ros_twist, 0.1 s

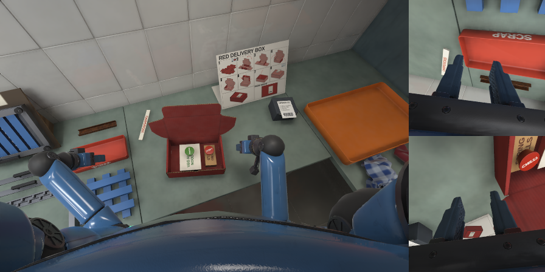R 431 -199 161, 43 15 -89, 0 99 16, 40. L 426 423 159, 42 -16 -89, 0 98 -18, 40. Base. Head -5 61. Camera 96 1 888, 49 -4 -87, -8 -100 0

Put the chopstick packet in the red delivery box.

right_twist: {linear: {x: 0.000, y: 0.000, z: 0.000}, angular: {x: 0.00, y: 0.00, z: 0.00}}
right_gripper: {position: 0.040}
left_twist: {linear: {x: 0.000, y: 0.000, z: 0.000}, angular: {x: 0.00, y: 0.00, z: 0.00}}
left_gripper: {position: 0.040}
cmd_vel: {linear: {x: 0.001, y: 0.030}, angular: {z: 0.00}}
head: {pan: 0.00, tilt: 0.00}
